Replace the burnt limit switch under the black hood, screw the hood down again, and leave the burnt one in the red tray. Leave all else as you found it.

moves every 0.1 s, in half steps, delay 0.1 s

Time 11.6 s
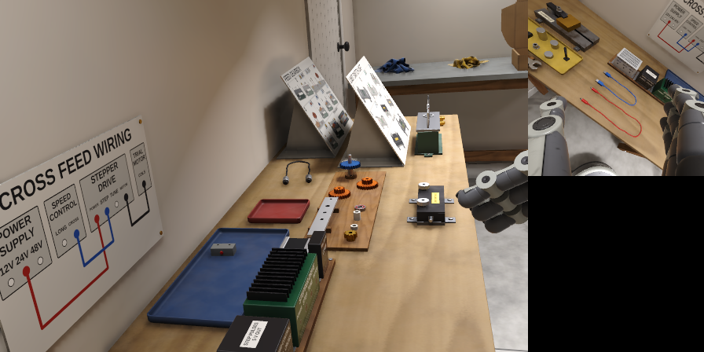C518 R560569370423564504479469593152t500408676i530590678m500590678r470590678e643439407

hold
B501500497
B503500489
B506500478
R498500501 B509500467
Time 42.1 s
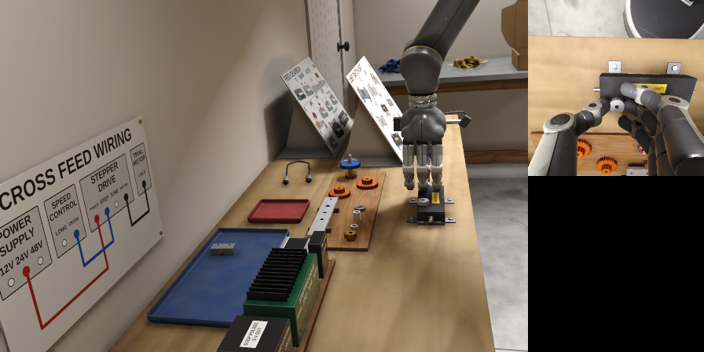C518 R585617561500600500488500401020t500479676i530515676m500522678r470515676e639469536

R499500498500398500500
R501500496498396499500e550534522
R501500496500398500500e576556532
R501500498500430500500e560546523
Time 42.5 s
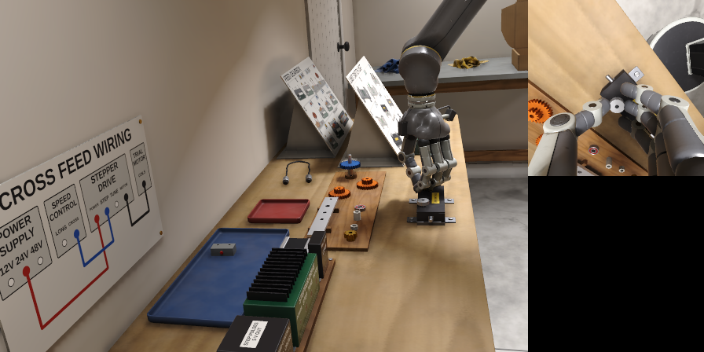C518 R584617561500600500562500421020t500479676i530515676m500522678r470515676e650477541

hold
hold
R502500499500500500500
hold
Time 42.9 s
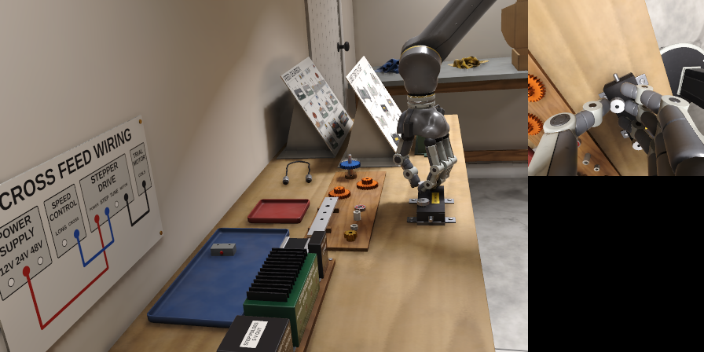C518 R584617561500600500571500430020t500479676i530515676m500522678r470515676e653479542

hold
R501500498500504500500t500508497i500499500m500490497r500499500
R502500499500508500500t500503499m500496499
R502500499500514500500t500499500i500501500m500501500r500501500
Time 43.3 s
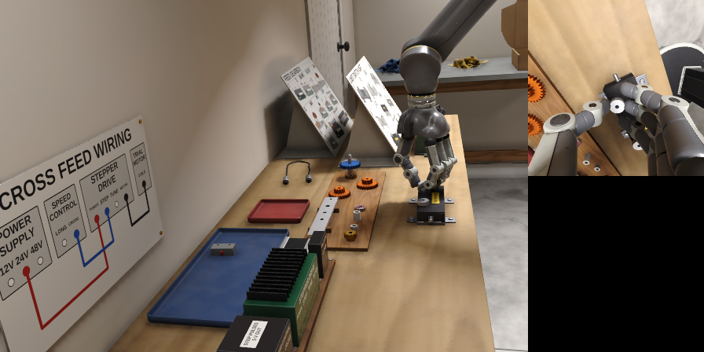C518 R584617561500600500569500428021t500479676i530515676m500523678r470514676e653479542

R501500498500526500500t500498500i500503500m500502500r500503500
R501500498500554500500t500497500i500504500m500503500r500504500e496496499
R502500499500580500500t500497500i500505500m500504500r500505500
R502500499500596500500t500495500i500507501r500507501e455466483
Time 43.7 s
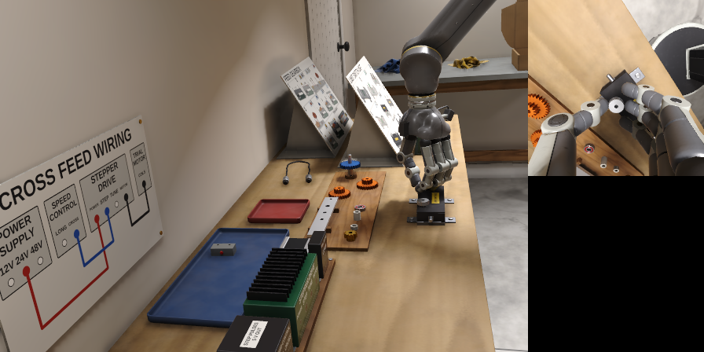C518 R585617561500600500536500407027t500475676i530518676m500526679r470518676e652478541

R500500500500604500500i500507501m500501499r500507501e422446468
R496498501500604500500
R498496501500602500500i500503501r500504501
R503498503500604500500i500502501
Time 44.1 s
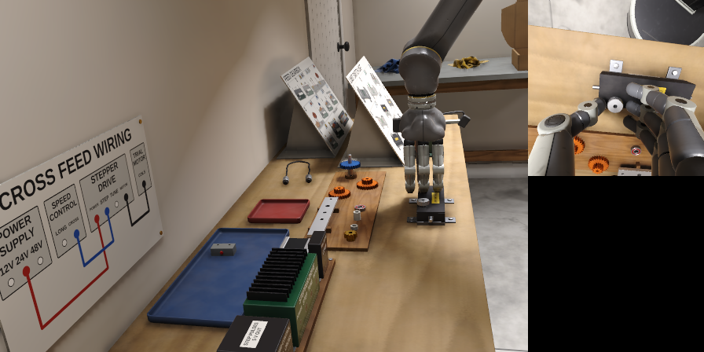C518 R584617561500600500459500409032t500471676i530525677m500527678r470525677e639469536

R502500501500606500500
R499500498500608500500
R498500499498608499500
R500500500498606499500
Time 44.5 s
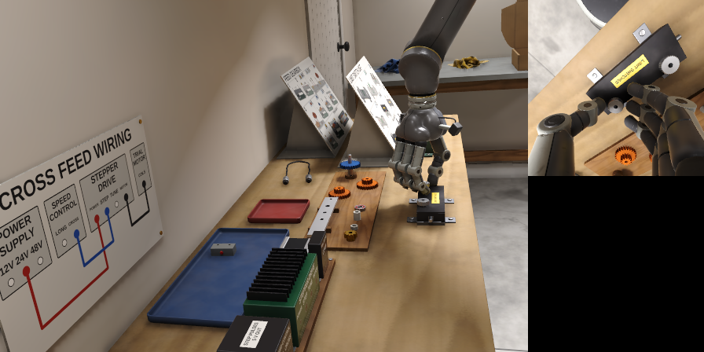C518 R585617561500600500405500469032t500471676i530526678m500527678r470526678e632466533

R500500500500606500500
R501498498500606500500
R500498500500606500500
R500500500500606500500
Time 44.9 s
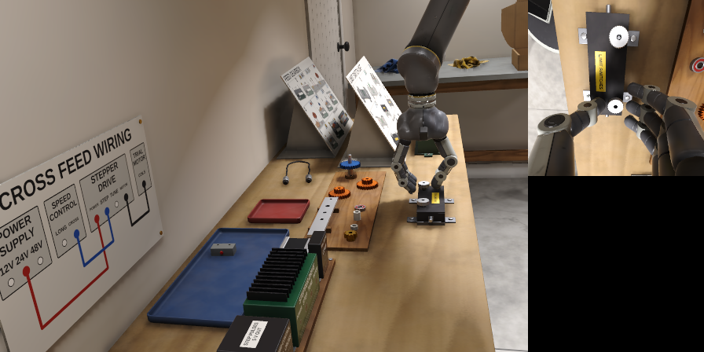C518 R585617561500600500412500548032t500471676i530526678m500527678r470526678e624463529

R500500500500608500500
R500500500500608500500
R501500498500606500500
R500500500500606500500
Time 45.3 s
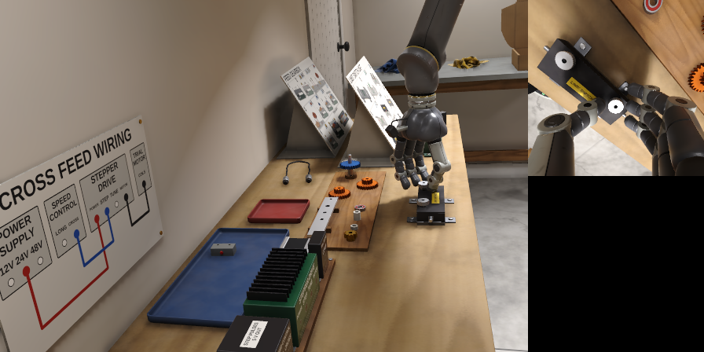C518 R585617561500600500476500597032t500471676i530526678m500527678r470526678e616462524

R500500500500606500500e467496483
R500500500500606500500
R500500500500606500500
R500500500501606498500
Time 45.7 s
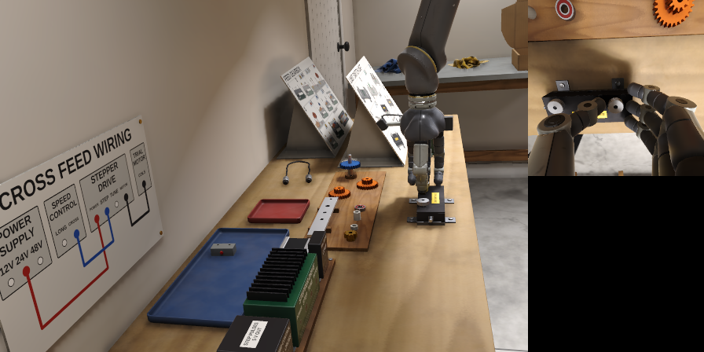C518 R585617561500600500555500583032t500471676i530526678m500527678r470526678e608461520

R500500500501606498500
R500500500500606500500e468502481
R500500500500606500500
R501500498500606500500
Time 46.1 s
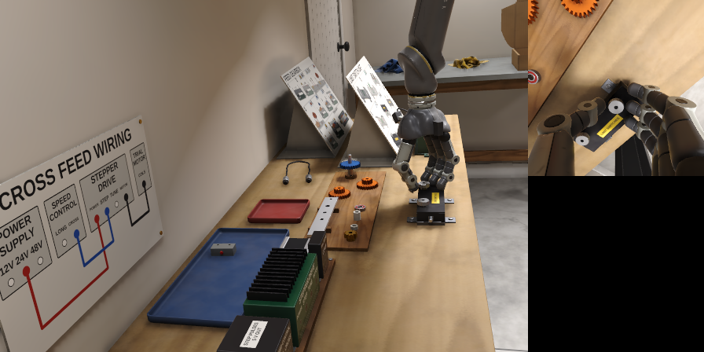C518 R585617561500600500599500516032t500471676i530526678m500527678r470526678e600462515

R499500498500606500500
R501500498501606498500e463508477
R502500501501606498500
R499500502500606500500
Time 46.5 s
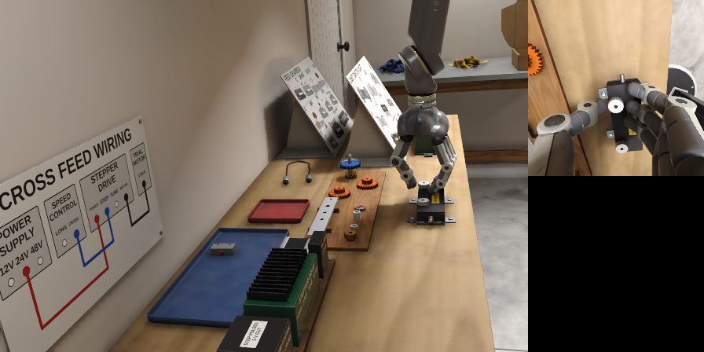C518 R585617561500600500579500438032t500471676i530526678m500527678r470526678e592463510

R498500499500606500500
R500500500501606498500
R500500500501602498500
R500500500500564500500
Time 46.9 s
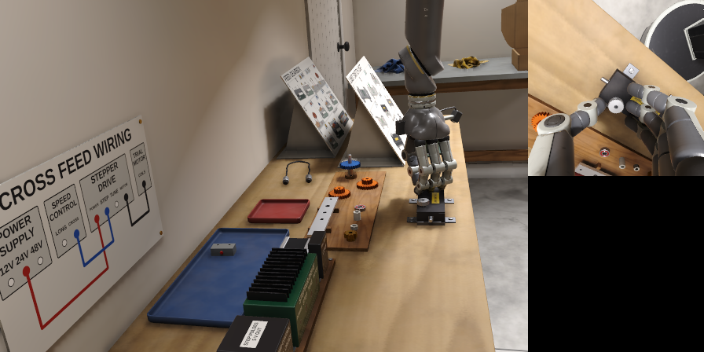C518 R585617561500600500509500400032t500471676i530526678m500527678r470526678e582468504

R500500500500522500500
hold
hold
R500500500500496500500t500504499i500497500m500498500r500498500
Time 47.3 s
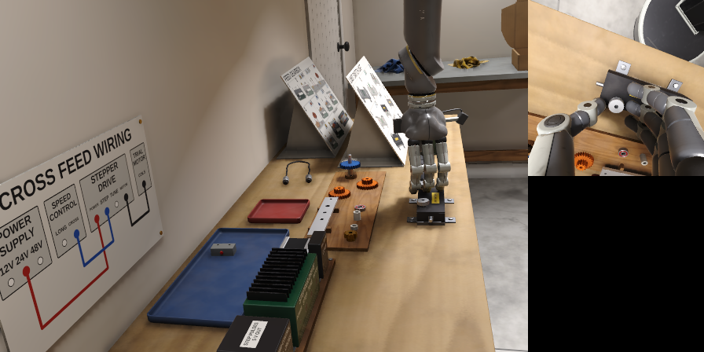C518 R584617561500600500499500400032t500471676i530526678m500527678r470526678e580468503

R500500500500494500500t500506499i500495500m500496500r500496500
R500500500500490500500t500505500e495502496
R500500500500486500500t500504500i500495500m500496500r500496500e493502496
R500500500500480500500t500504500i500496500m500496500r500496500
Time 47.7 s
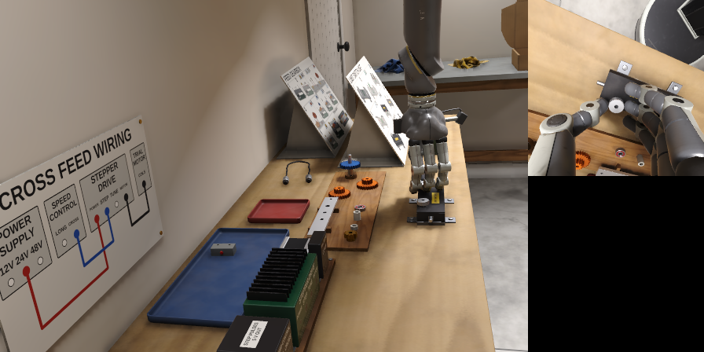C518 R584617561500600500506500400024t500476676i530521678m500523678r470522678e580468503

R502500501500470500500t500499500m500501500r500496500
R502500501500452500500t500502499i500500499m500499500r500501500
R501500498500432500500t500506498i500499499m500497499r500499499
R500500500500414500500t500511497i500497499m500494499r500497499
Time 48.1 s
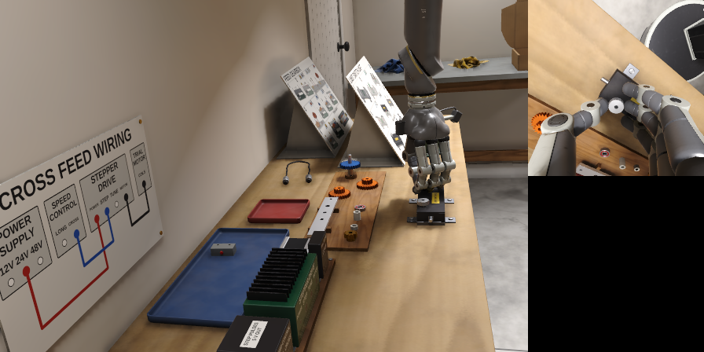C518 R585617561500600500542500409023t500477675i530519677m500523678r470520677e584467505

R500500500500400500500t500511496i500496499m500494498r500496499
R501500498500394500500i500496499m500493498
R501498498500394500500t500510497m500492498r500497500
R502498499499394502500i500498500
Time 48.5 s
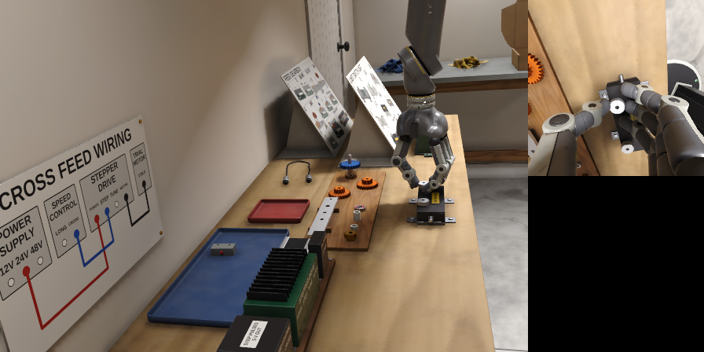C518 R584617561501600500594500466021t500479675i530515676m500523678r470516677e592464510

R502498499499392502500e550488528
R504498499500392500500m500491498
R504500499500394500500t500510496i500498499m500490497r500499499
R502500501500394500500
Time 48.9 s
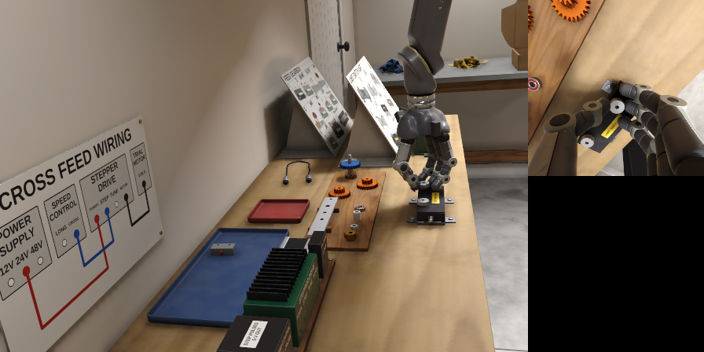C518 R584617561500600500589500546021t500479675i530513676m500523678r470515677e601462516

R504498501500394500500t500511496
R504500501500394500500i500499500
R503500503500392500500e546500527
R503498503498392499500
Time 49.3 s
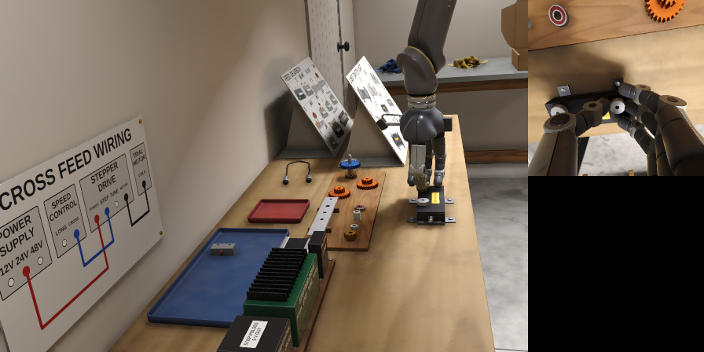C518 R584617560500600501526499596020t500479675i530512676m500523678r470514676e609461520

R501500504498394499500
R501500504500394500500
R501498504499394502500
R501500504499394502500
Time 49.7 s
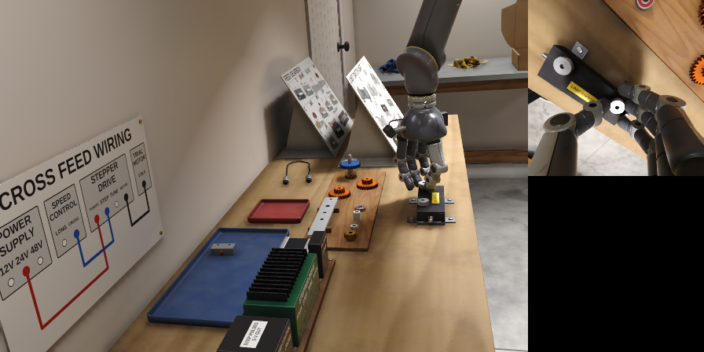C518 R585617560500600500447500585020t500479675i530512676m500523678r470514676e617462525

R499500504500392500500
R497498503500392500500
R497500503500392500500
R497500503500392500500
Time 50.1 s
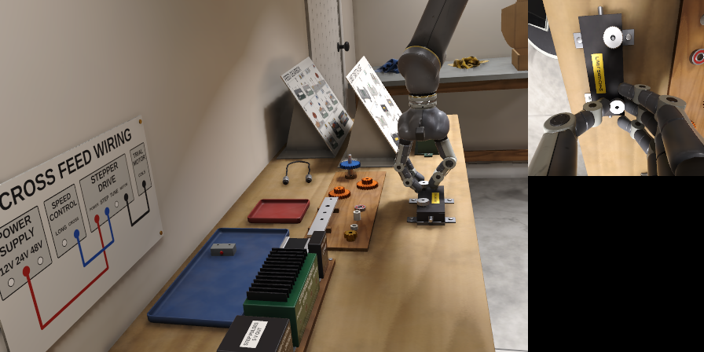C518 R585617561500600500402500519020t500479675i530512676m500523678r470514676e625463529

R498498501500394500500
R496500501500394500500
R496500501500392500500
R498498499500392500500e540518519
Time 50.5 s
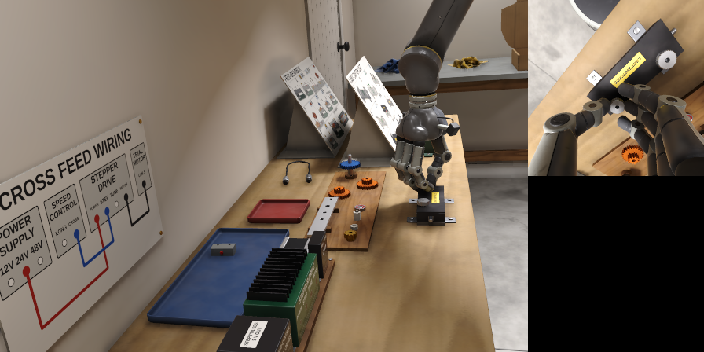C518 R585617561500600500420500440020t500480675i530512676m500523678r470514676e632466533

R498498499500394500500
R499500498500396500500
R499500498500398500500
R499500498498398499500
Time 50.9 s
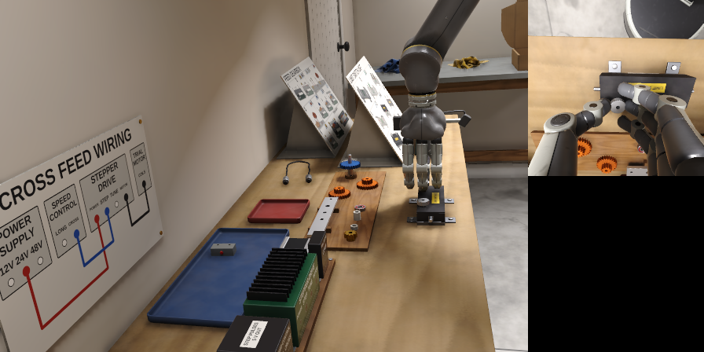C518 R585616561500600501488501401020t500480675i530512676m500524679r470514676e640469536

R499500498498398499500t500509497m500488496e535522516
R501500496500398500500e560540525
R501500496500400500500e579558530
R502500499500430500500e560548523
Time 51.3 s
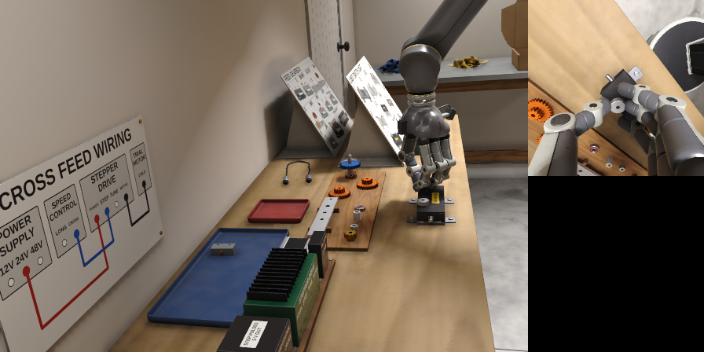C518 R584616561500600500561500421020t500480675i530512676m500524679r470514676e652477541

R502500499500472500500
hold
hold
R502500499498504499500t500508497m500489496
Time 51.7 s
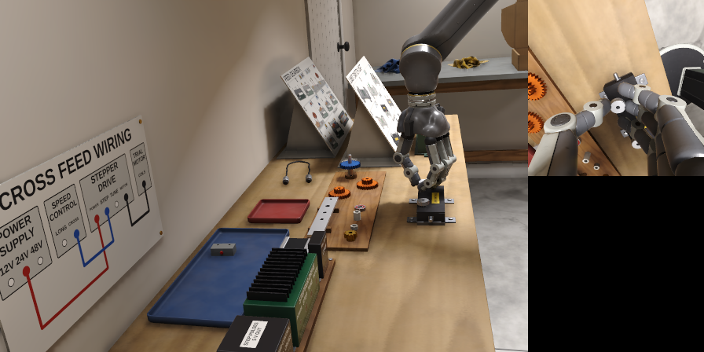C518 R584616561500600500571500430020t500480675i530512676m500524679r470514676e655480542

R502500499498506499500t500503499m500495499
R502500499500514500500t500499500m500501500
R502500499500528500500t500498500i500502500m500502500r500502500
R501502498500554500500t500497500i500504500m500503500r500504500e496498499
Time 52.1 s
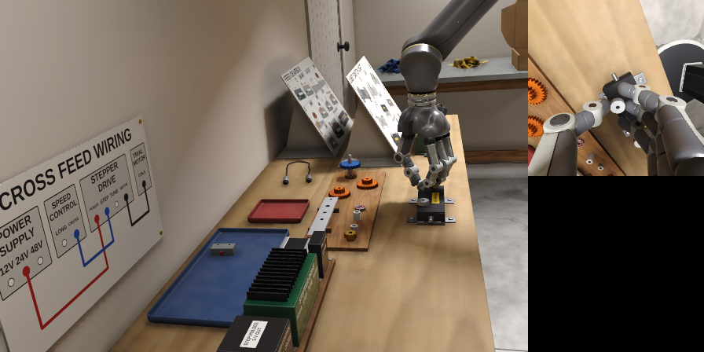C518 R585616561500600500562500422024t500478676i530512676m500525679r470514676e655480542

R500502500500580500500t500497500i500505500m500504500r500505500
R500500500500592500500t500495500i500510501r500508501
R500500500500596500500t500495500i500510502m500500499r500508502e492494498
R500500500500596500500i500508502
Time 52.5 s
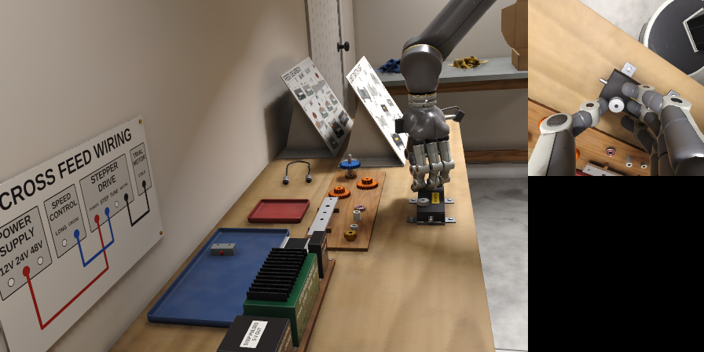C518 R585616561500600500500500400032t500473676i530521677m500528679r470522677e653478541

R500500500500596500500i500505501r500504501
R500500500500596500500m500499500e488492497
R500500500500596500500
R500500500500596500500
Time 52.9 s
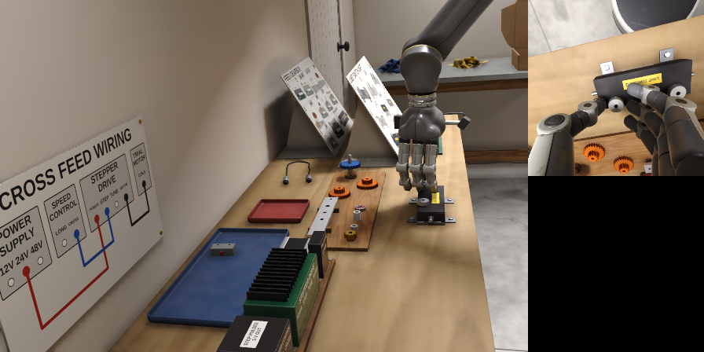C518 R585617561500600500433500426032t500471676i530526678m500527678r470526678e650476541

R498500499500596500500e485492496
R500500500500596500500
R500500500500598500500
R500500500500598500500
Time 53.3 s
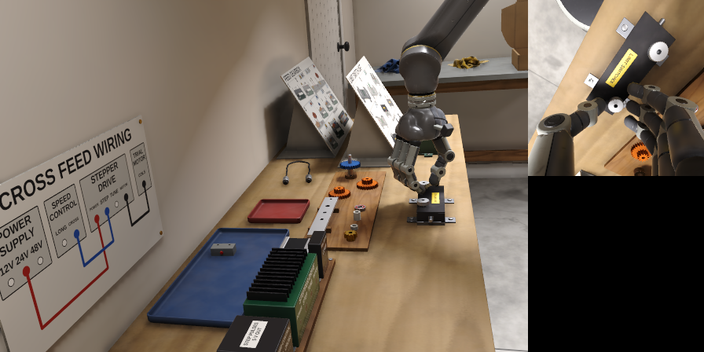C518 R585617561500600500400500491032t500471676i530526678m500527678r470526678e646474539

R500500500499600502500e487490494
R501500498499600502500
R502500499500600500500
R500500500500578500500e483492493
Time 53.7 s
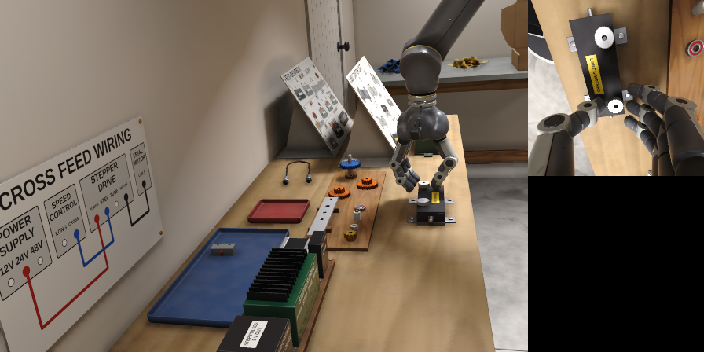C518 R585617561500600500422500563032t500471676i530526678m500527678r470526678e641470537

R498500499500536500500
R500500500
R500500500500500500500
hold
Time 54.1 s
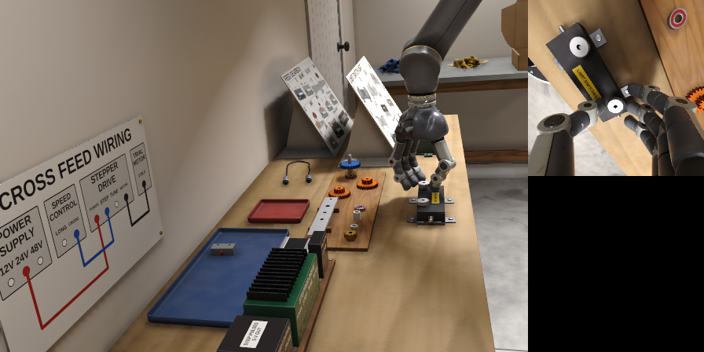C518 R585617561500600500434500575032t500471676i530526678m500527678r470526678e641470537

R500500500
R502500501500498500500t500505500i500496500m500495500r500496500
R500500500500496500500
R498500499500492500500m500495500r500496500
